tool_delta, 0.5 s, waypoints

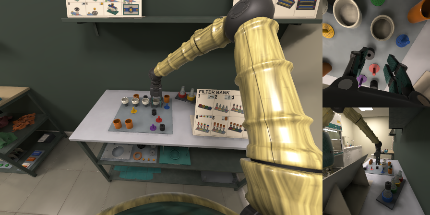R -34 545 688, 1 100 0, 100 -1 2, 54. Base. Head -13 40. Camera 646, 0 64 76, 100 0 0

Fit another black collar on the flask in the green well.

R491478521501500500500 B500500500
